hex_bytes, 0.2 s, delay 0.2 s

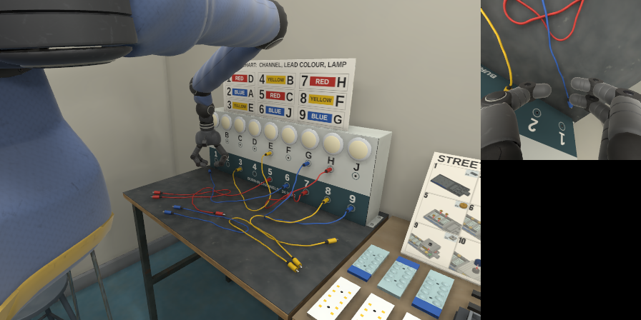R -138 435 1181, 3 99 13, -99 1 15, 31, tips 0 -27 159, 15 26 160, -15 26 160. Base. Camera 511, 0 33 94, 100 1 0

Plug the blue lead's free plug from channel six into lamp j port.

6738368D57EF8257ABCD4800800800800800800800800800800800800
